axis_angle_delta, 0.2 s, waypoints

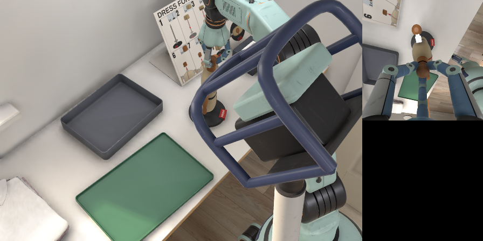R 456 -193 267, 0 0 -100, -98 21 0, 18, tips 0 -17 145, 16 9 145, -14 8 145. Base. Camera -140 618 1218, 41 -46 -78, -74 -68 1

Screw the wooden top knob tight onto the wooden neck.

position: -0.1 -0.1 0.1; rotation: 0.00 -0.03 1.00 0.5; gripper: 0.3; thumb: 0.0 1.0 -0.4; index: -1.2 -0.8 -0.6; middle: 1.2 -0.7 -0.6
base: 0.0 0.0 0.0
